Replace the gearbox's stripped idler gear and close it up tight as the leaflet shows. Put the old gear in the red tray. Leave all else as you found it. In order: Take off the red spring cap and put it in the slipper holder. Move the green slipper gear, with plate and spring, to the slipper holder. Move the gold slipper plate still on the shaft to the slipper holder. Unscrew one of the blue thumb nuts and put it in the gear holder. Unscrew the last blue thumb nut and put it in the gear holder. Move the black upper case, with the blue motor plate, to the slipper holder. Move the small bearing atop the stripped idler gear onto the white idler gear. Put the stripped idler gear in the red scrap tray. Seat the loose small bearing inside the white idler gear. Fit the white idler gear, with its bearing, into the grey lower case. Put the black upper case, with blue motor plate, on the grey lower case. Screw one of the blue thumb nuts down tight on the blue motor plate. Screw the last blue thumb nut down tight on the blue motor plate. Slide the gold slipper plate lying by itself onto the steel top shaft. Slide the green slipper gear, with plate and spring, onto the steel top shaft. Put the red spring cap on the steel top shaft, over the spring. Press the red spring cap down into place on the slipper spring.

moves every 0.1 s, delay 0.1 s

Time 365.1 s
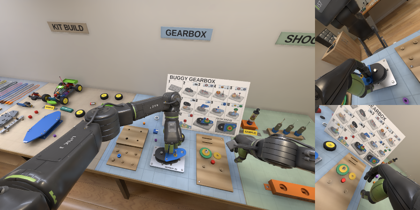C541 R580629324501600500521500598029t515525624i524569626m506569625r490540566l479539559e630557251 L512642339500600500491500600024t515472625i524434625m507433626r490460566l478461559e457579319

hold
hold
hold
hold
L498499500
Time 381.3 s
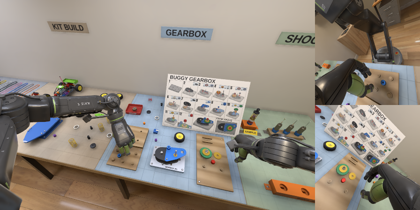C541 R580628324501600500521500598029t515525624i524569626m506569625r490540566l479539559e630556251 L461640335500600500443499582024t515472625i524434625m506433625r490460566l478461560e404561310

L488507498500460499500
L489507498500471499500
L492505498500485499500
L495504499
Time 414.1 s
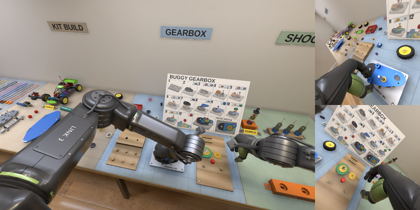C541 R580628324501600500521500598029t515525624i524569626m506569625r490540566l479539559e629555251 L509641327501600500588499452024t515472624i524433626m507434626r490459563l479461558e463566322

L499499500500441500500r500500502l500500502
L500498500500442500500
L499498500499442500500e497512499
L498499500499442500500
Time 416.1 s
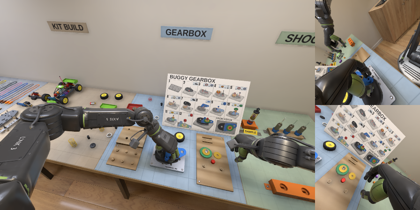C541 R580628324501600500521500598029t515525624i524569626m506569625r490540566l479539559e629556251 L509641326500600500408500540024t515472624i524433626m507434626r490459566l478461560e419574316

L500498499500501500500
L501499499501502500500t500496500i500506499m500505499
L500499499501502500500t500498499i500502499m500502499
L499499499500504500500t500494498i499503499m499503498r500500499l501499499
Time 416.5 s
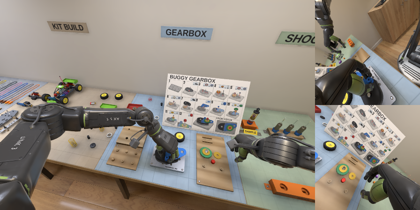C541 R580628324501600500521500598029t515525624i524569626m506569625r490540566l479539559e629556251 L510641326500600500409500541015t515469625i524439625m507438626r490459566l478461560e420574316

L499499499500513500500t501489496i499505498m499506497r500500497l501500497
L499499499501525500500t501488496i499506498l501500497
L500499500501540500500t500492498i499504499r500500497l501500497
L500499500501551501500r500500497l501500497
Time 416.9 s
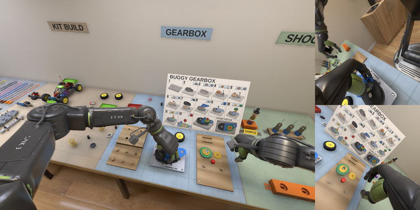C541 R580628324501600500521500598029t515525624i524569626m506569625r490540566l479539559e630556251 L510641326500600500419500559010t516465623i524441625m506440624r490459563l479461557e424575317

L501498500501557500500m500504499
L501498500501558500500t500491497i499505498m500505498r500500497l500500498
L501499499501558501500t500489496i499506498l500500498
L500499499501558501500t499487496i499507498m500506498r500499497
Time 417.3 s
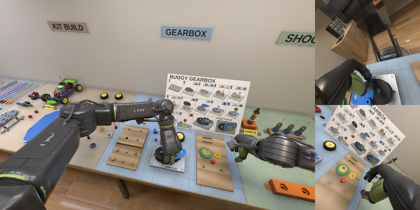C541 R580628324501600500521500598029t515525624i524569626m506569625r490540566l479539559e629556251 L510641326501600500486500599010t516466623i523441625m506440625r490460560l479461554e444575321

L500499499501559500500l500499498
L500499499501559500500t499487496i499507498m500506498
L499499499502559500500r499499499
L499500498502559500500e521476499
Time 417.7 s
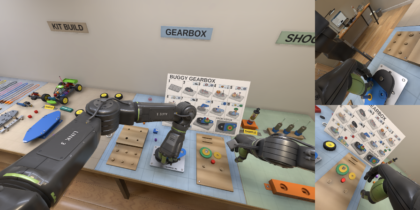C541 R580628324501600500521500598029t515525624i524569626m506569625r490540566l479539559e629556251 L510641326501600499566500576009t517465624i523441625m506441625r490459557l479460552e461572321

L499500498501559500500r500499499l500499499
L498500498501559500500
L498500498501559500500
L498500498501559500500t498488496r500499499l500499500
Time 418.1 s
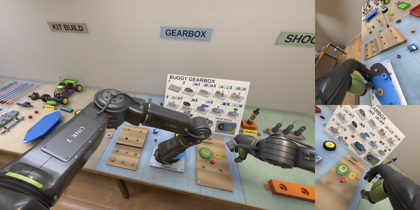C541 R580629324500600500521500598029t515525624i524569626m506569625r490540566l479539559e629556251 L510641326500600499599500488009t516465624i523442625m506441625r490458556l478459551e466562321

L498500498501558499500
L498500498501558499500e479486505
L498500498500559499500e465498506
Re501503499 L498499498500559499500e454506505
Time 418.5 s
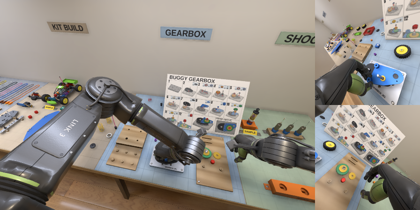C541 R580628324500600500521500598029t515525624i524569626m506569625r490540566l479539559e629556251 L510641327499600500565500424009t516465624i523442625m506441625r490457556l478458551e462556323

L499499498501559499500t498489496i499505498m500505498
L499499498501557499500
L498498497501548499500
L498498497500535498500t500487496i499506498
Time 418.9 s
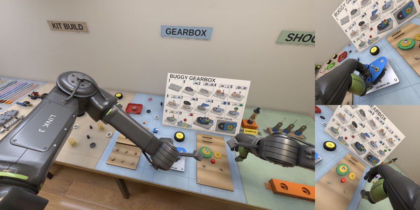C541 R580627324501600500521500598029t515525624i524569626m506569625r490540566l479539559e629555251 L510640327498600500486500401009t515466624i523442625m506441625r490457556l478458551e444552324

L499499497499519498500t500487496
Lm500506497
L499498498500501499500m500507497
hold
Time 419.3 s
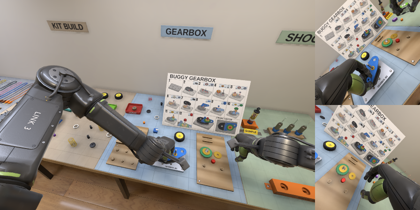C541 R580627324501600500521500598029t515525624i524569626m506569625r490540566l479539559e630555251 L510640327499600500455500411009t515465623i524442625m506440625r490457556l478458551e437549323

L499499498t500491497i499505498m500505498
Lt500497499i500502499m500502499
L499499498500497500500t500501500i500499500m500499500
L499499499499487500500t500503500i500497500m500497500
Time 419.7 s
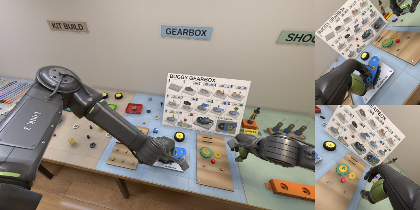C541 R580627324501600500521500598029t515525624i524569626m506569625r490540566l479539559e629555251 L510640327500600500455500411010t514465624i524441625m506439625r490457556l478458551e437549323

L499499499499475500500t500505500i500495500m500496500
L500499500500460500500
L499500501500448501500m500498500
L499500500499442501500i500499500m500499500r500501502l500501501
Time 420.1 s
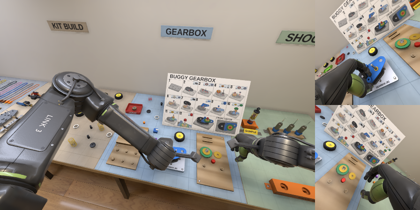C541 R580627324501600500521500598029t515525624i524569626m506569625r490540566l479539559e630555251 L510640327500600500499500400019t514470624i524436625m506435625r490457556l478458551e444554324

L499500500499441501500t500502501i500498501m500499500r500503503l501503503
L499499500500442501500r500502506l500501504
L498500499500442500500i500499500r500501504l500501503e530513494
L498500499500442500500t501501500l500499504e527498495
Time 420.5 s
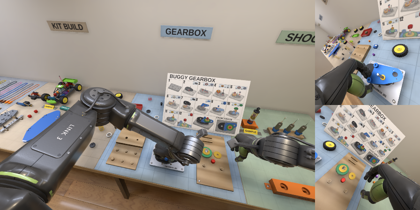C541 R580627324501600500521500598029t515525624i524569626m506569625r490540566l479539559e629555251 L510640326500600499575500434023t514472624i524434626m506434625r490460560l478460554e458565323

L499499500500442500500r500500502l501501504e524491496
L499499500499442500500l501501504
L500498500499442500500r500500502
L499498500499441500500r500500502
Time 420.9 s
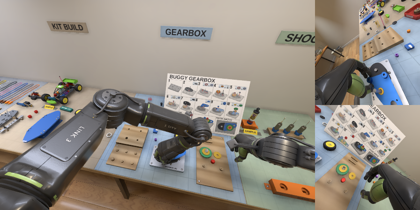C541 R580628324501600500521500598029t515525624i524569626m506569625r490540566l479539559e629556251 L510641326500600500599500515024t515473624i524434625m506434625r490460563l479461559e466565321

L498498500500442500500r500500502
L498499500500443500500r500500502
L499499500499442499500e473508503
L499499499499442499500
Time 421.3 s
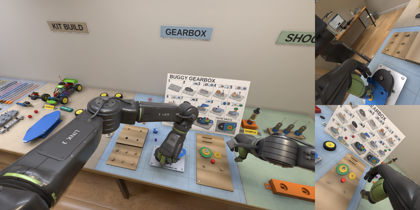C541 R580628324501600500521500598029t515525624i524569626m506569625r490540566l479539559e629556251 L510641326500600500544500590024t515473624i524434625m506434625r490460566l479461560e458572321

L498498499500442500500
L498499499500442500500e450511498
L498499499500442499500
L497500498500442499500
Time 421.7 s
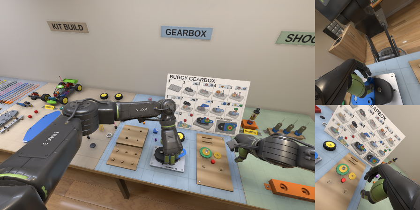C541 R580628324501600500521500598029t515525624i524569626m506569625r490540566l479539559e629556251 L510641326499600500470500595024t515473624i524434625m506434625r490460566l479461560e443574321

L498499498500444499500
L499499498500454498500
L499499497500467498500
L499498498500482499500
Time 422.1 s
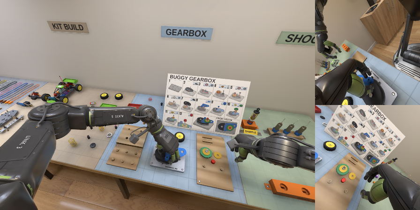C541 R580628324501600500521500598029t515525624i524569626m506569625r490540566l479539559e630556251 L510641326500600500413500549024t515473624i524434625m506434625r490460566l479461560e423575317

hold
L500499499
hold
Lt500495500i500504500m500505500
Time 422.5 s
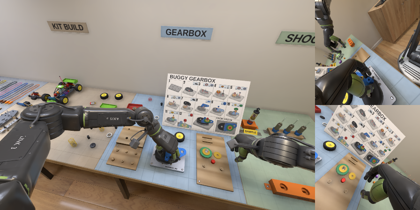C541 R580628324501600500521500598029t515525624i524569626m506569625r490540566l479539559e629556251 L510641326500600500409500540024t515473624i524434625m506434625r490460566l479461560e419574316

hold
L499499499500501500500i500505500m500505500
L499499499500502500500t500496500i500504500m500504500
L499500499500504500500t500497499i499501500m500502499
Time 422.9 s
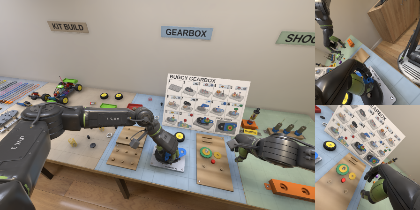C541 R580628324501600500521500598029t515525624i524569626m506569625r490540566l479539559e630556251 L510641326500600500409500541014t515468624i524439625m506439626r490460566l479461560e419574316

L499500500500512500500t501490497i499503499m500505498r500500498l500499498
L499499500501522500500i499503498m500505497r500500497l501500497
L500499500501536500500l501500497
L500499499501547501500t500490496i499504498m500506497r500500497l501500497
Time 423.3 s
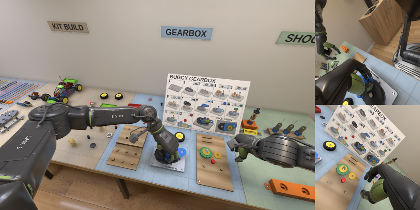C541 R580628324501600500521500598029t515525624i524569626m506569625r490540566l479539559e630556251 L510641326500600501422500562010t516465624i523440625m506440625r490460563l479461557e423575317

L501499499501552501500t499488496i499506498m500507497r500500497
L501498499501554500500t499485495i499506498m499508497l500500498
L500498499500554500500t500483494i499508498m499509497r499500497l500500498
L500498499501553501500t500480492i499508497m499509496l500500498
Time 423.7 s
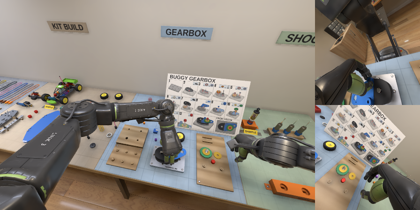C541 R580628324501600500521500598029t515525624i524569626m506569625r490540566l479539559e629556251 L510641326501600500488500599009t517465623i523441624m506441625r491460560l479461555e442575321

L500499499501553501500t500479492i499509497m500510496r500499497l500499498
L500499499501554500500t500478491i498510496m500511495r500499498l500499498
L499499498501555500500
L498499498502554500500
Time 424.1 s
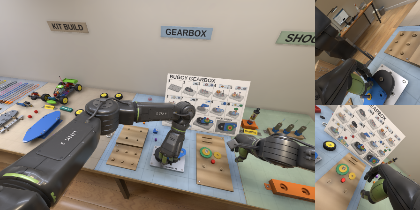C541 R580628324501600500521500598029t515525624i524569626m506569625r490540566l479539559e629556251 L510641326501600499561500579008t517464623i524442624m506442625r490459557l479460552e459573321

L499500498502554500500t499478491i498510497m500510495r500499499l500499499e517481499
L498500498501553500500e514475500
L498500498501554500500
L498500499501554500500r499498499
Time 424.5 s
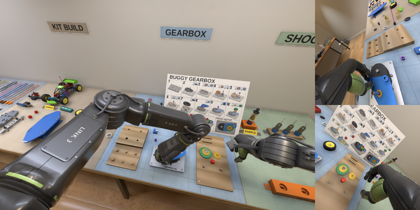C541 R580629324501600500521500598029t515525624i524569626m506569625r490540566l479539559e629556251 L510641326500600499600500502008t517465624i523441625m506442625r490458556l478459551e467564321

L498500499501554500500t498479492
L498500499501554499500e487485504
L498500499501554499500t497482493i499508497m500508497
L498499499500553500500t497481493i499509497e476490505
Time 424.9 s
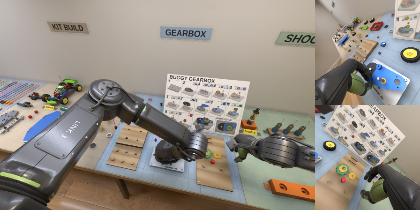C541 R580628324501600500521500598029t515525624i524569626m506569625r490540566l479539559e629555251 L510641327500600500578500437008t517465624i523441625m506442624r490457556l478459551e465558322

Re501499500 L499499499500553500500e463505505
L499499499501553499500i498508497e455506504
L500499499501554498500t496483494m500507497
L500499498501551499500t494485494i498508497m500506497
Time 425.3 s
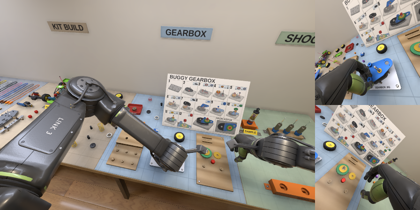C541 R580628324501600500521500598029t515525624i524569626m506569625r490540566l479539559e629556251 L510641327499600500511500401008t519465624i524441625m506443625r490457556l478459551e451557324

L501498498500536499500m500504498
L501498498500518499500t491486495
L500499499500496500500t491486494i498511496
Lt498486495
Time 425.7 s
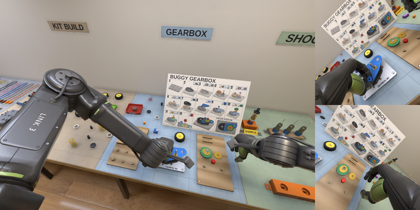C541 R581628324501600500521500598029t515525624i524569626m506569625r490540566l479539559e630556251 L510641327499600500472500404008t512464623i524439625m506443625r490457556l478459551e441552323

Lt501486495
Lm500505498
hold
Lt503482493i498513495m500507497
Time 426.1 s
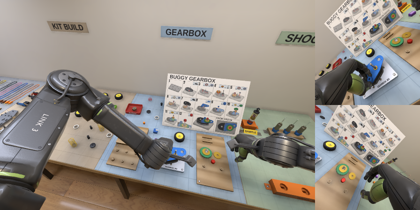C541 R580628324501600500521500598029t515525624i524569626m506569625r490540566l479539559e630556251 L509641327499600500475500403008t512464623i524439625m506443625r490457556l478459551e441552323

L500499499t503480492i498514495m500508496
L500499499500501500500t504479492i497515495m500509496
L500499499500504500500
L500499499500506500500
L500499498500508499500
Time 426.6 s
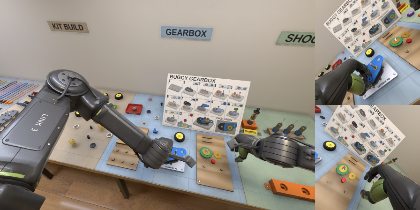C541 R580628324501600500521500598029t515525624i524569626m506569625r490540566l479539559e630556251 L509641327499600501472500404007t513464623i523440625m506444624r490457556l478459551e440552323

L500499498500509499500
L500499498500509500500t503478491i498516494m499507497
L500499498500508500500
hold
